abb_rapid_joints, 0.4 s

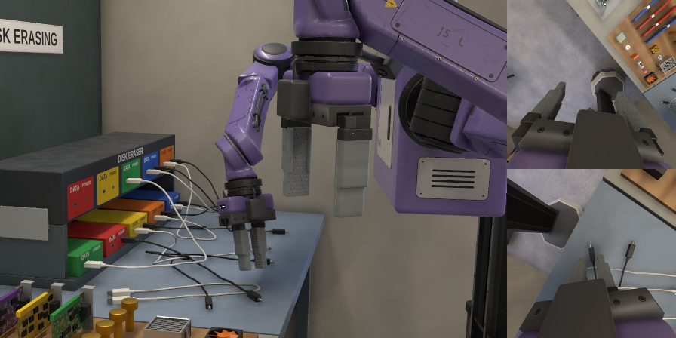R joints 104 23 60 113 -59 -59 -30, 357 6 928, -16 23 -96, 82 58 0, 23. L joints 103 118 106 121 -10 -160 104, 257 522 1161, 0 0 -100, 48 -88 0, 94. Torso joints 815. Base. Camera 281 1201 1292, 7 -99 -16, -100 -7 2
T_ROB_R: MoveAbsJ [103.7,23.1,59.8,113.4,-58.7,-59.1,-30.4], vmax, fine, tool0;
T_ROB_R: g_MoveTo 22.8;
T_ROB_L: MoveAbsJ [103.4,118.1,106.1,121.0,-9.5,-160.4,104.1], vmax, fine, tool0;
T_ROB_L: g_MoveTo 94.0;
Set_torso [815.2];
Set_base [0.0,0.0,0.0];

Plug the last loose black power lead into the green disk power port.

T_ROB_R: MoveAbsJ [100.1,21.9,57.9,111.7,-63.7,-56.0,-29.2], vmax, fine, tool0;
T_ROB_L: MoveAbsJ [103.9,118.2,105.5,121.1,-10.0,-160.2,103.9], vmax, fine, tool0;
Set_torso [816.9];
